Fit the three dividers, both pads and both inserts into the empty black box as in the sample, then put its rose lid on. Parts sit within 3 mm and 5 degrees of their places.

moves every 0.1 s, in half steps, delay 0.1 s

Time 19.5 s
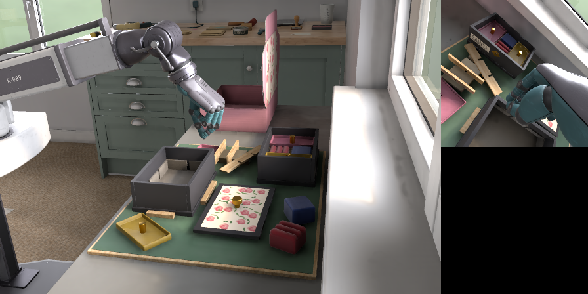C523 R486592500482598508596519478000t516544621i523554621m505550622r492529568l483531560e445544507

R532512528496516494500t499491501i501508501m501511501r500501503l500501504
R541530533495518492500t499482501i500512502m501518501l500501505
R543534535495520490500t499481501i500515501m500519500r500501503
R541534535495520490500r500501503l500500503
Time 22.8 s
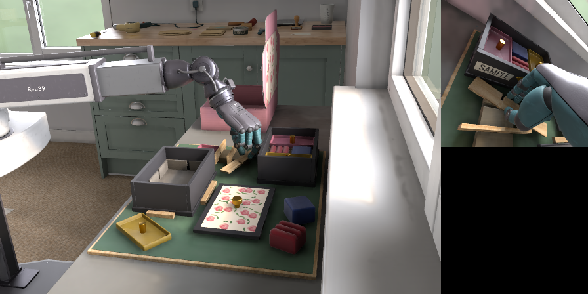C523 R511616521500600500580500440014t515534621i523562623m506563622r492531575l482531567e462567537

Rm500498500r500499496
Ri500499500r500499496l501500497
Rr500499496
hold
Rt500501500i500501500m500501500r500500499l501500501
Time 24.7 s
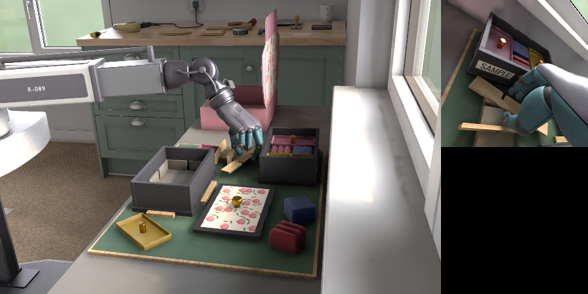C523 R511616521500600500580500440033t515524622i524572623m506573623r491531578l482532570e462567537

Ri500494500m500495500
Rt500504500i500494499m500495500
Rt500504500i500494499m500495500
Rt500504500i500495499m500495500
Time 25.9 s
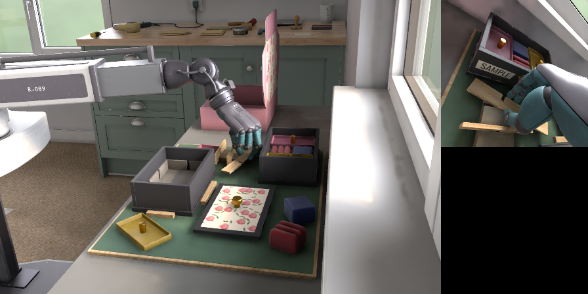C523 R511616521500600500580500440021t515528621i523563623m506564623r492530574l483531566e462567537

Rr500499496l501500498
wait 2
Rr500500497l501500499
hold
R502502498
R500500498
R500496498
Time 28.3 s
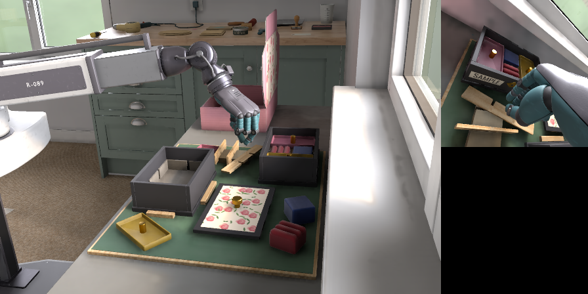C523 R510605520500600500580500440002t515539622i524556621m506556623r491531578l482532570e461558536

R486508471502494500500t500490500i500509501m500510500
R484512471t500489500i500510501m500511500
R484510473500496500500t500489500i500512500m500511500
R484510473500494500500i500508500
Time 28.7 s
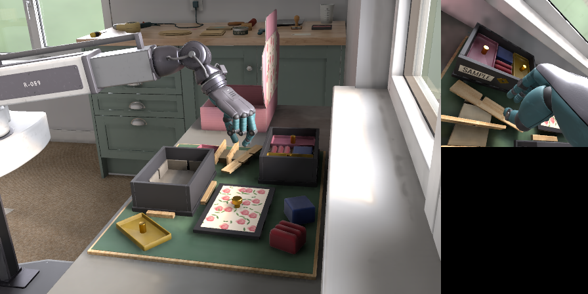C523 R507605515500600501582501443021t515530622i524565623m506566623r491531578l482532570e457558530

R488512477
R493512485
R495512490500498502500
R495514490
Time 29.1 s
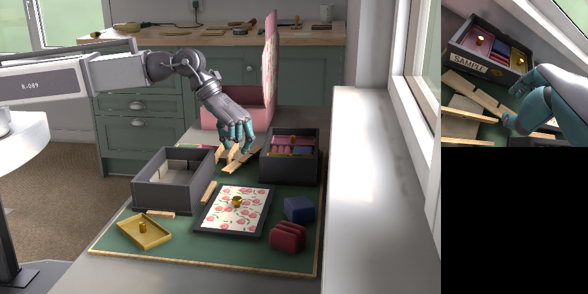C523 R504607510500600501584501445036t515523622i524573623m506573623r491531578l482532570e454560526

R495514490
R495514490502498500500
R495510492
hold
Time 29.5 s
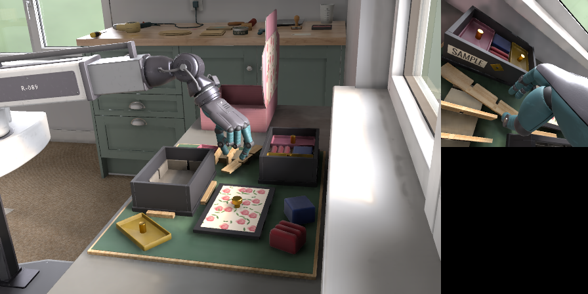C523 R503610509499600502585501447036t515523622i524573623m506573623r491531578l482532570e453562524

hold
R502516500498500498500
R502532500t500503500i500496500m500498500
R500532500t500506500i500492500m500495500
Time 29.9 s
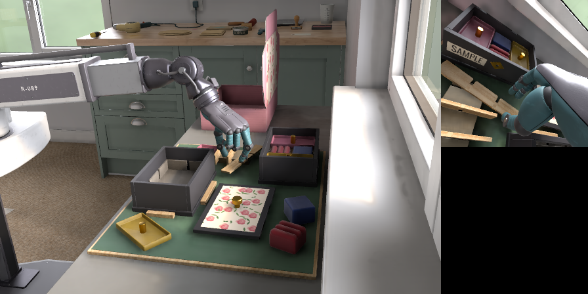C523 R502612508500600501585501447036t515522622i524573623m506573623r491531578l482532570e453564524

R500526500
R500514500t500505500i500492499m500495500
Rt500504500i500492499m500495500
Rt500499500i500498500m500495500
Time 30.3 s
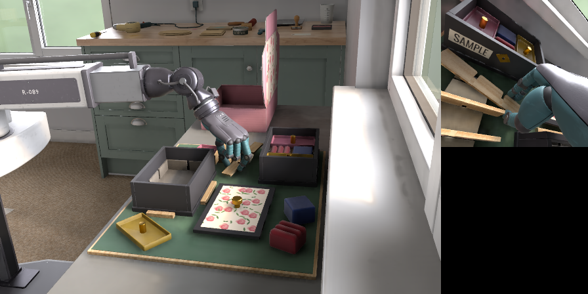C523 R502617508500600501585500447025t515527622i524566623m506568623r491531578l482532570e452568524

Rm500495500
Rm500495500
Rm500495500
Rm500495500
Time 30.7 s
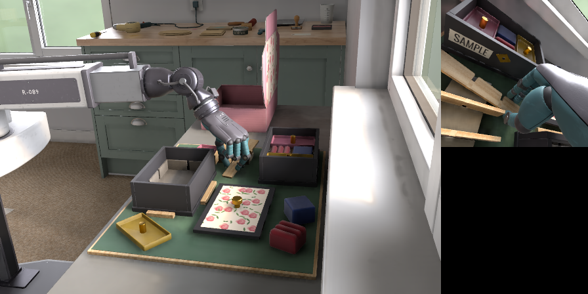C523 R502617508500600501585500447021t514527622i524564623m506562623r491531578l482532570e452568524

Rm500495500
Rm500495500
Rt501506499i500496499m500499499r500500499
Rt501509498i499495499m500499498r500500498l501500499
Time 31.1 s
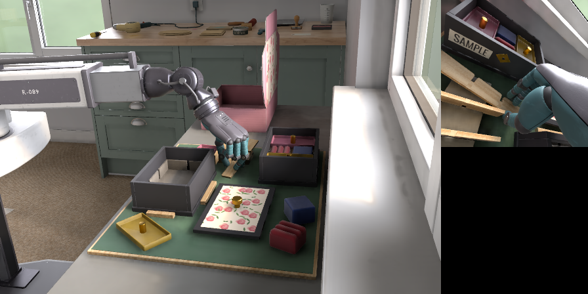C523 R502617508500600501585500447019t514526622i524564623m506557623r491531578l482532570e452568524

R498502498t501506499i500499500m500502499
Rt500502500i500502501m500505500r500500499l500500501
R498502498t500495501i500508501m500510501r500500501
Rt500490501i500512501m500513501
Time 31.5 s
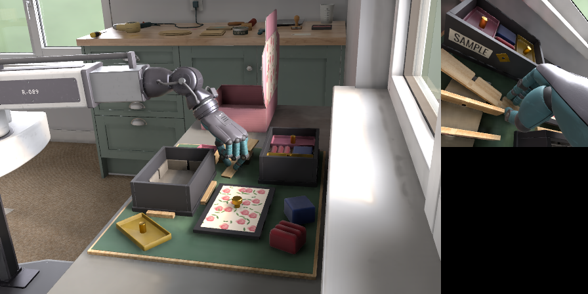C523 R502617508500600501585500447013t515532621i524562623m506559622r491531577l482532569e452568524

Rt500485501i500512500m500513500
Rt500487500i500508499
Rt500495500r500500499
Ri500501499
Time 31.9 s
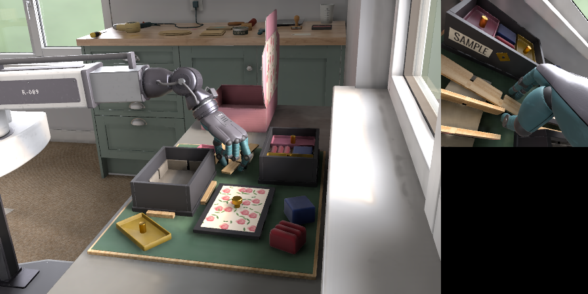C523 R502618508500600501585500447040t515519622i524574624m507574623r491531579l482532570e452568524

Rt500502500
hold
hold
R500502498500490500500t500504500i500497500m500497500
R500502498500482500500t500505500i500496500m500495500
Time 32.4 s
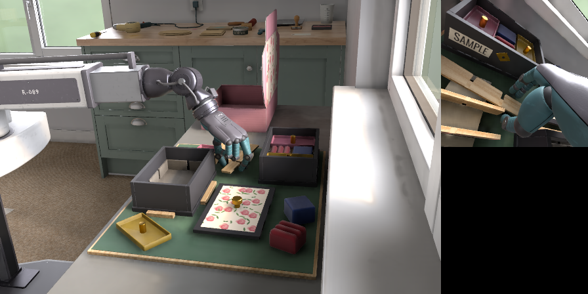C523 R502617508500600501585500447041t515519622i524576623m507575623r491531578l482532570e452568524

R500502498500486502500t500505500i500496500m500495500
Rt500504500i500496500m500495500
Rt500504500i500496500m500495500
Rt500504500i500496500m500495500
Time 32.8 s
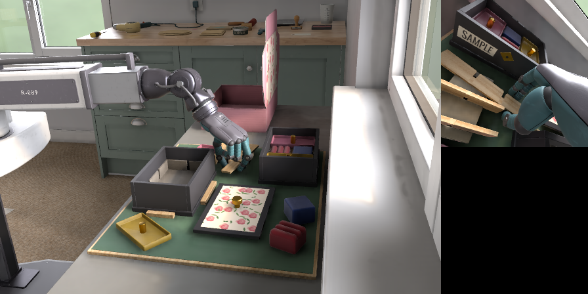C523 R502618508499600501589501455031t515524622i524571623m506570623r491531578l482532570e451569522

Rt500504500i500496500m500495500
Rt500505500i500496500m500495500
Rt500499500i500496500m500500499
Rt500502499i500499500m500498499
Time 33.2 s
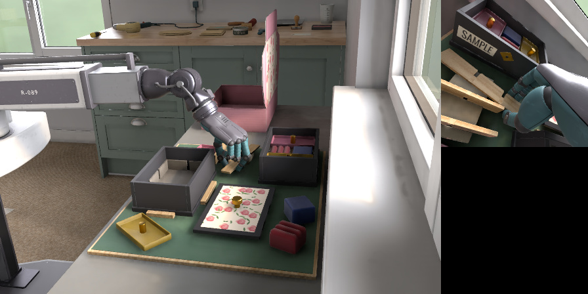C523 R502618508499600501589501455024t515527623i524566623m507565623r491531578l482532570e451569522

Rt500508498i500498500m500496499r500499498l501500499
Rt501513496i499497499m499494498r500499496l502499496
Rt501511497
Rt501511497i499495499m500493498r500499496l502499496
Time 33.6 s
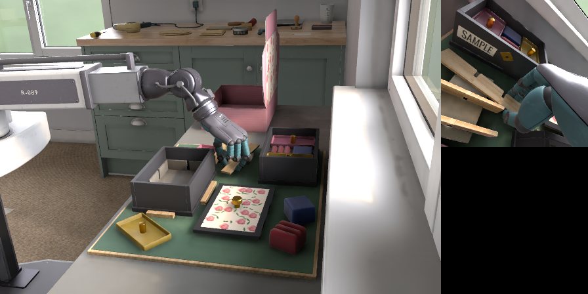C523 R502618508499600501589501455022t515528622i524566623m507565623r491531577l482532569e451569522

Rr500499496l502500496
R502492500r500499496l501500496
R502482500r500499496l501499496
R500466498r500499496l500499496
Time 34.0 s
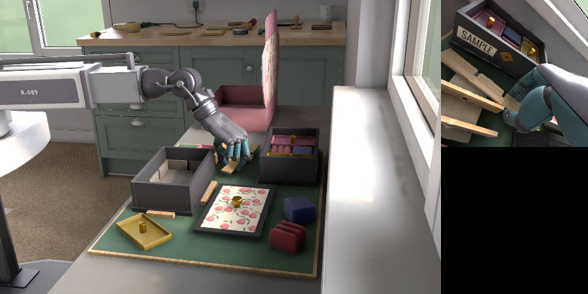C523 R502617508499600501589501455022t515528622i523566623m507565623r491530573l484531563e451568522

R500454498r500499496
R500450498r500499496
R502450500i500495499r500500496l501501499
R502454500t500510497r500500496l501501499
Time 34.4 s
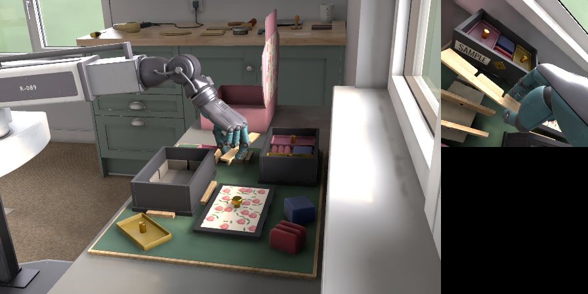C523 R502608508499600501589501455022t515528622i523565623m507565623r492528569l483530559e451561522

R502458498
R500476498
Rr500500497l500501500
hold
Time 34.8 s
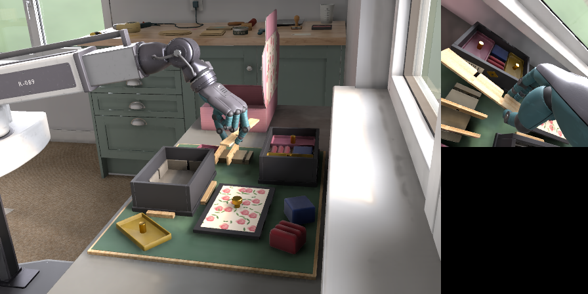C523 R502600508499600501589501455022t515528622i524565623m507565623r492528566l484531557e452554522

hold
hold
R498480494500504500500
R491462487500508500500
R478472474500520500500
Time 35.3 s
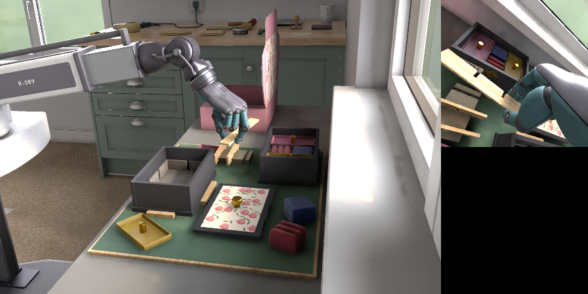C523 R501598508499600501589501454022t515528622i524565623m507565623r492528565l483531556e451552522

R469494462498530500500
R465506457498536500500
R462506455498536500500
R462506455500536500500t502510498r500500498
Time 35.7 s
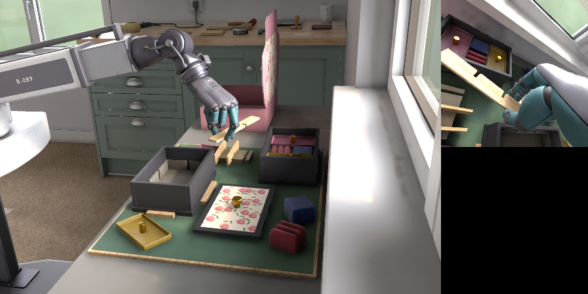C523 R495595501500600500578500437022t515528622i524565623m507565623r492528565l483531556e448550521

R465506457500536500500
R464506455498536502500
R462504455498536502500
R463504457498536500500
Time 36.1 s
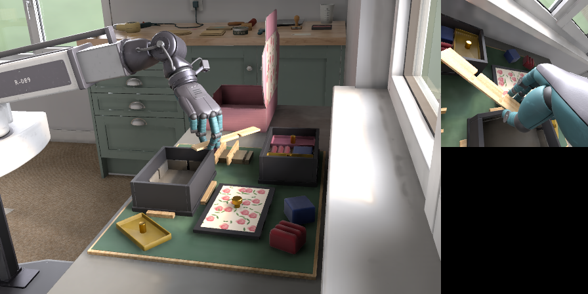C523 R487596491500600500558500418022t516528623i524565623m507564623r492528565l483531556e444551518

R463506457498536500500
R464506455498536502500
R464506455498538502500
R464504455498536502500t500511497
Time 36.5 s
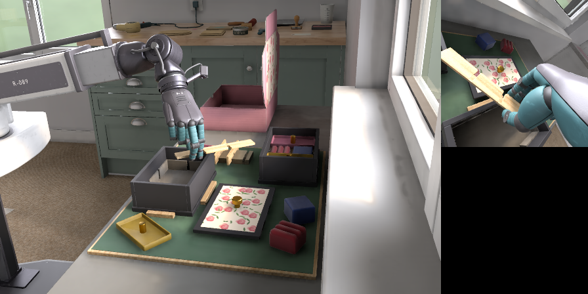C523 R478597482500600499533499406022t516528623i524565623m507564623r492528565l483531556e442552514

R464504455498536502500
R465506457500536502500
R465506457500536502500
R465504457498536502500
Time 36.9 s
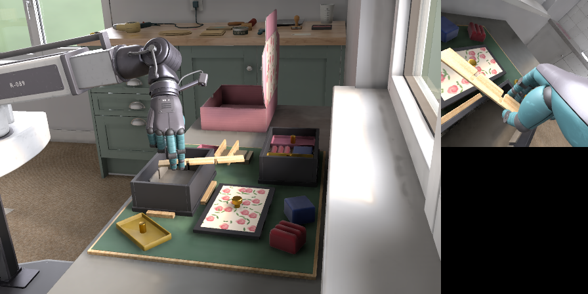C523 R470598472499600499506499400022t516528623i524565623m507564623r492528565l483531556e442553509

R467504458498534502500
R471504466498528500500
R480504475500520500500
R491502487500510502500
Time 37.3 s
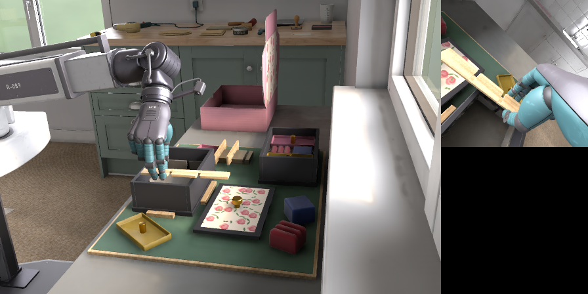C523 R463599463499600498481498402022t516528623i524565623m507564623r492528565l483531556e442554502

hold
hold
hold
hold
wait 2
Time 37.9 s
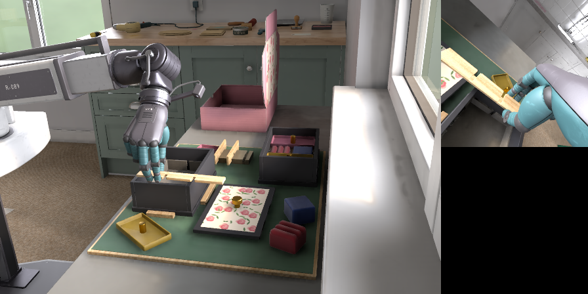C523 R461599462498600498477498403022t516528623i524565623m507564623r492528565l483531556e443554501

hold
R500510498502498498500
R498520498504494496500
R498520498
R500514498
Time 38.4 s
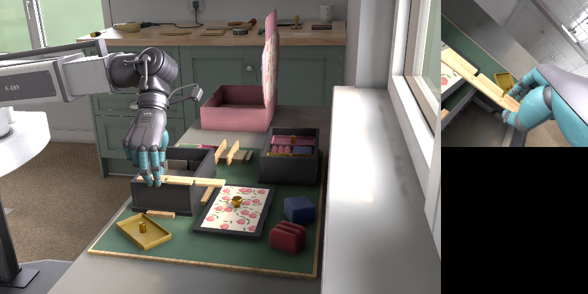C523 R461602462500600500479500402022t516528623i524565623m507564623r492528565l483531556e441556500

R502508500
hold
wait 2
Rt500506499i500498500m499497499r500500499
Rt500501500i500499500m500501500r500500499l500500499
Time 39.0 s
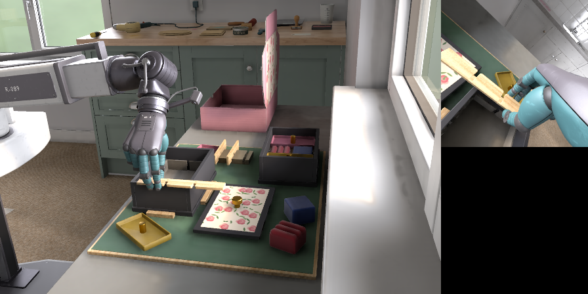C523 R461604462500600500479500402022t516528623i524565623m507564623r492528565l483531556e441557500

Rt500499500i500501500r499500500l500500499
Rr499500500l500500501
Rt500499500i500502500m500501500r501500500l500500501
Rt500499500r501500500
Rt500495500i500506500m500505500l500500501
Rt500493499i500507499m500509499r499501506l500500506
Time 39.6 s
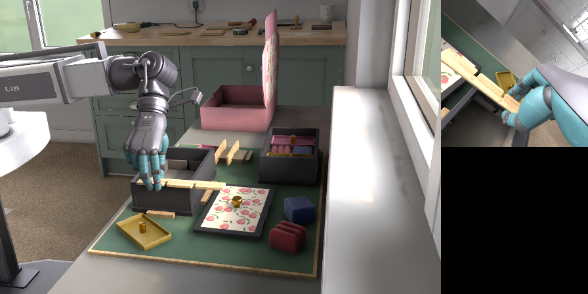C523 R461604462500600500479500402026t516526623i524567624m507566623r493528565l483531556e441557500

Ri500507499m500509499l500500509
Rt499497499l500500510
Rr500501503l500501505
Rr500501503l499501504
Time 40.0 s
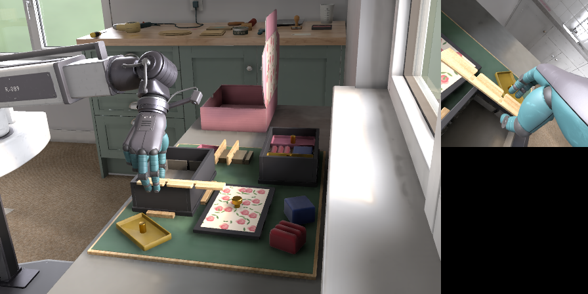C523 R461604462500600500479500402041t516519622i524575623m507576623r492529572l483531564e441557500

Rm499500500r500501503l500501502
Rr500501503l500501502
Rr500501503l500501502
hold
Rl500500503
hold
R502488498
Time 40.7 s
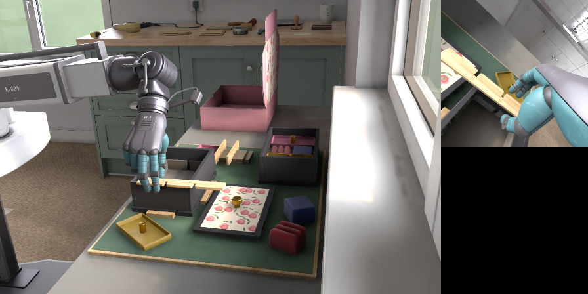C523 R461604462500600500479500402042t515519622i524576623m506576623r492531578l482533569e441557500

R502464498502500500500
R508458493510500499500t500503500i500498500m500497500
R515474485524500496500t500506500i500494500m500494500
R518490479532502494500t500509500i500491500m500491500
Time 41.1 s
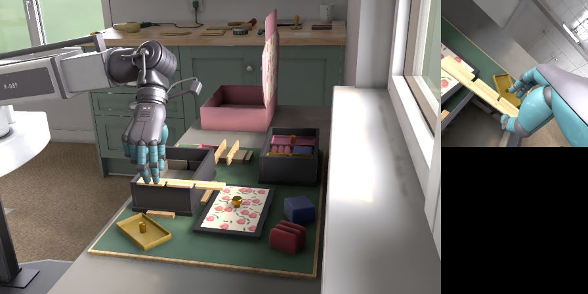C523 R462598461500600503479503402041t515520622i524575623m506576623r492531578l482532570e442552498

R518500477533502491500t500503500i499500500m500499500
R520504478533500491500t501515496i499494499m500493498r500499497l501499498
R520506478535500491500t500500501i500499500m500498500r499500500l501500500
R520508478535502491500t500501501m500497501
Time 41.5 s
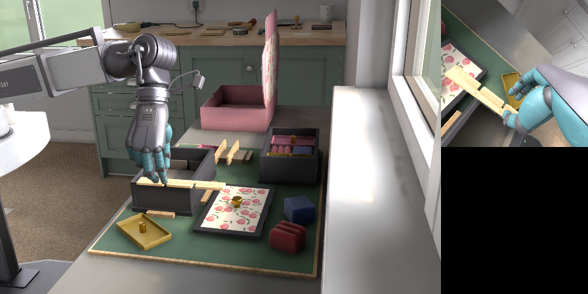C523 R466597458506596527479528406026t515528621i523570623m506569622r492531578l482532570e444546484

R520508478533502491500t499498502i500499501m500499501
R520508478534500493500i500497500
R520508478533500491500t501514496i499494499m500493498r500499498l501500499
R521510480535502491500t501500500i500499500m500499500r500500499l500500501
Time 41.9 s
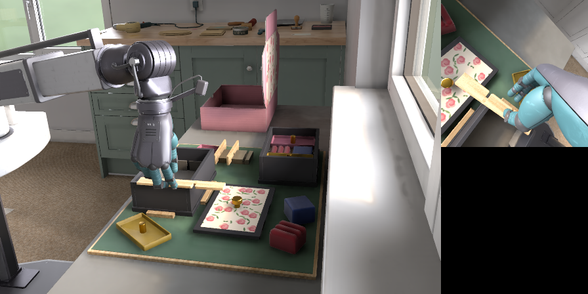C523 R470598454511585551481552417021t515530622i524566623m506566623r491532578l482532570e447546467

R519510480535502491500t500497500
R518508479533500491500
R521508480533500491500
R521510480533502491500
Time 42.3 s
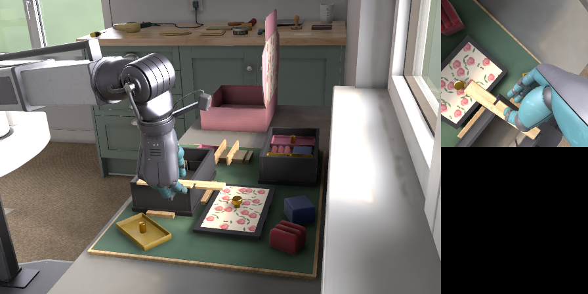C523 R475600451517568571484573434019t515531621i524565623m506564623r491532578l481532570e448549451

R519510480533502491500
R521510482533500491500
R521512482533500491500
R517510485530502494500
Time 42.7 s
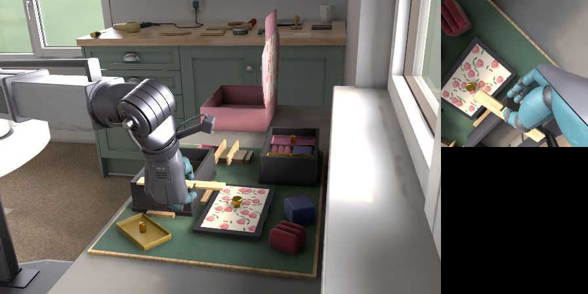C523 R479601447521547586489588455020t515530622i524565623m506565623r491532578l481532571e450556436

R513508487522502494500
R508502493514500495500
R504500498
hold
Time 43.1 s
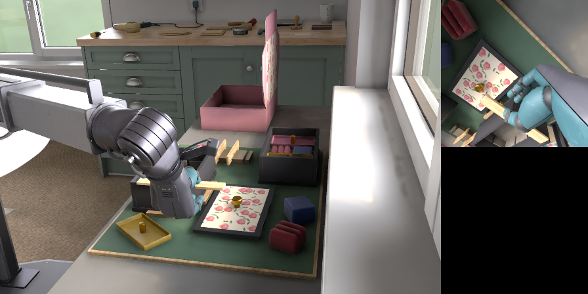C523 R482602445523530592493595471020t515530622i524565623m506565623r491532578l481532571e452562426

hold
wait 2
R503506514500502502500
R506512526
R508512527
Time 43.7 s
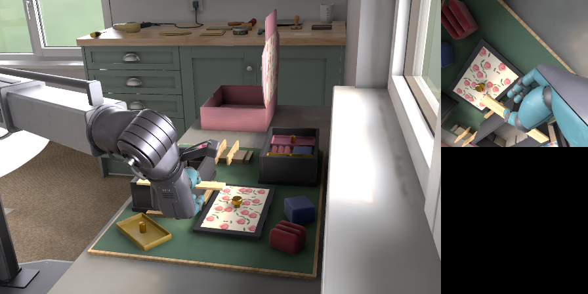C523 R482602446524530592493595471020t515530622i524565623m506565623r491532578l481532571e452563427

R508508525t500501500i500497499m500499500
R506506524t500504500i500494499m500496500
R504506520
R503504512t500504500i500498500m500495500
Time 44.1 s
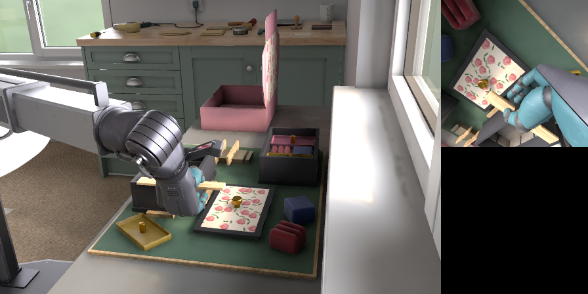C523 R484605452524530592493595471017t515531622i524562622m506563623r491532578l481532571e453564432

Rt500503500i500499500m500495500
Rt500503500i500499500m500495500
Rt500503500m500495500
Rt500503500i500497499m500495500
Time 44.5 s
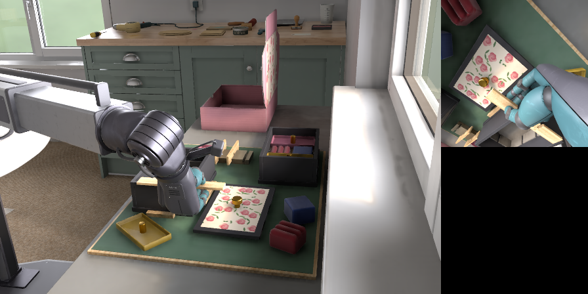C523 R484605453524530592493595471008t515535622i524560622m506557623r491532578l481532571e453565434

Rt500504500i500496499m500495500
Rt500499500m500501500
Ri500502501
Rt500504499i500506501m500497499
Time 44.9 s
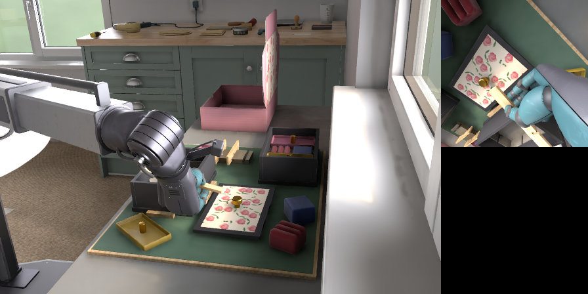C523 R484605453524530592493595471004t515537622i524557622m506554624r491532578l481532571e453565434

Rt501509498i499503501m500493498r500499498l501500498
Rt501513496i499498500m500491497r500499496l502499496
Rt501512496i499496499
Rt500511496i500495499m499492496r500499496l502500496
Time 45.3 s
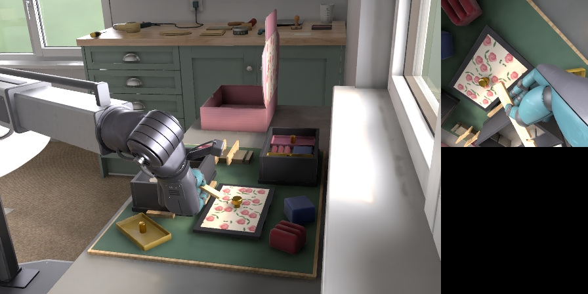C523 R484605453524530592493595471002t516539622i523560622m507553623r491531576l482532569e453565434

Rm499491496r500499496l502500496
R502496500r500499496l502500496
R502474502498498500500i499497499r500499496l501499496
R500456506496492500500r500499496l501499496
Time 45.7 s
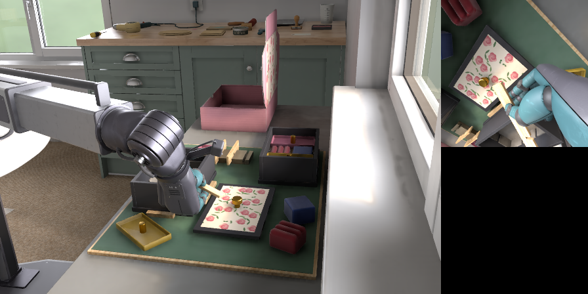C523 R484605453524530592493595471001t516540622i524559622m508553624r491530572l483531563e453565434

R499464514490482503500
R500482520486474503500t499512495r500499496l500500498
R500494524482470501500
R500496526482468499500r500500496l500501499
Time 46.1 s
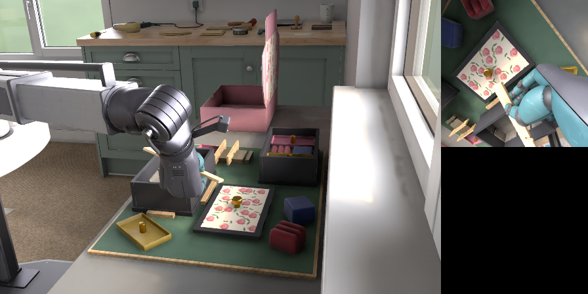C523 R483598456513537592495593464001t516540622i523559622m508553624r491529569l484530559e457556437

R498494526482468499500
R498494524482468497500
R498496526482468495500i500498499m498490495r500500497
R498496526482468495500
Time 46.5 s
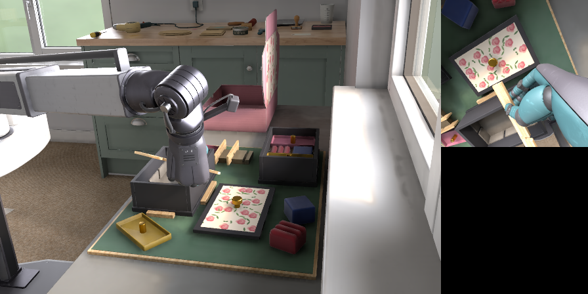C523 R482597461491549587507587451001t516540622i523559622m508553624r492529566l483531557e462552447

R498496526482468495500
R498494526482468495500
R496494528483468493500
R496496528483468491500
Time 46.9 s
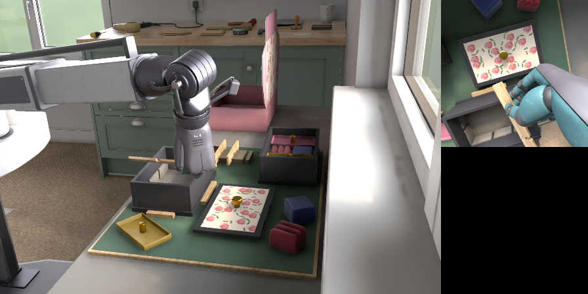C523 R481597466473561574523579443001t517540622i523559622m508552624r492528565l483531557e464548458

R496496526485468491500
R498496528485466491500
R496496528485466491500
R496496528487468489500
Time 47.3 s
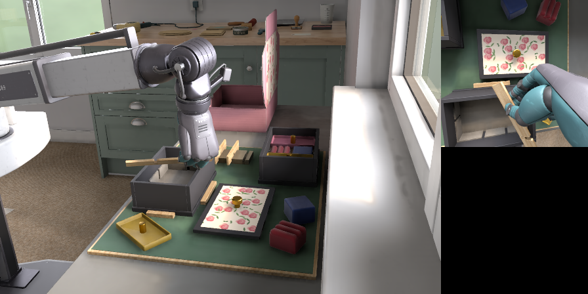C523 R480596472461571558542570442001t517540622i523559622m508552624r492528565l483531557e464546470

R494496529487468489500
R494496529487466489500i500499500m497489495r500500497
R494496529489466489500
R494496527489466487500
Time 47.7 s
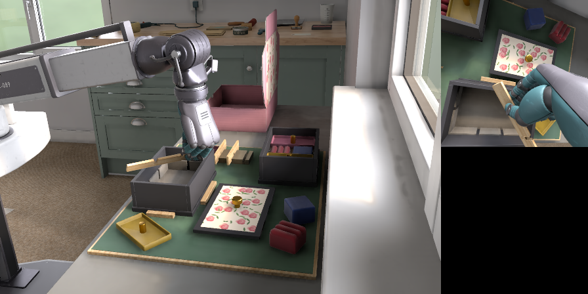C523 R478596478455580539562560449001t517540622i523559622m508552624r492528565l483531557e460544481

R494496529489466487500
R494496529491466489500
R492496529493466489500t498511496m498491495l501500500
R492496527493466487500
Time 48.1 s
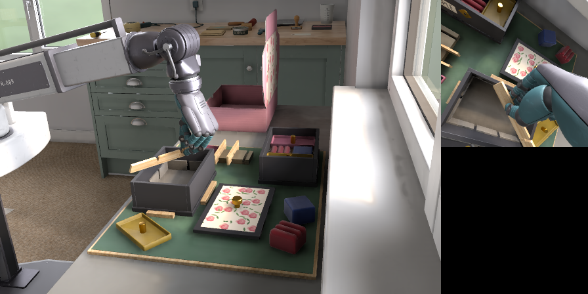C523 R477595483454587520578550463001t516539622i523559622m507552624r492528564l483531557e454543490

R492496527493466485500
R492498527493466487500
R492498527495466486500
R492496527497466484500
